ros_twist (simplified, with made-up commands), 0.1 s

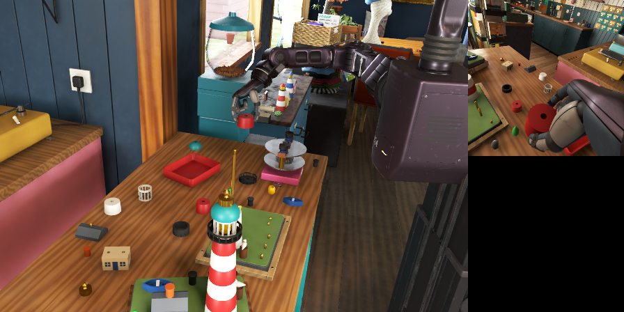R 408 -293 223, -9 46 -89, 98 18 -1, 26, tips 13 13 104, 12 65 105, 6 37 53, -8 35 47, -18 35 43. Base. Camera 440 832 652, 0 -90 -44, -100 -2 5

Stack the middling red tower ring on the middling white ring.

twist: {linear: {x: 0.033, y: 0.214, z: 0.094}, angular: {x: -0.02, y: 0.01, z: 0.24}}
gripper: {position: 0.011}
thumb: {thumb_x: 0.000, thumb_y: 0.000, thumb_z: 0.000}
index: {index_x: 0.000, index_y: 0.000, index_z: 0.000}
middle: {middle_x: 0.000, middle_y: 0.000, middle_z: 0.000}
ring: {ring_x: 0.000, ring_y: 0.000, ring_z: 0.000}
little: {little_x: 0.000, little_y: 0.000, little_z: 0.000}
cmd_vel: {linear: {x: 0.000, y: 0.000}, angular: {z: 0.00}}
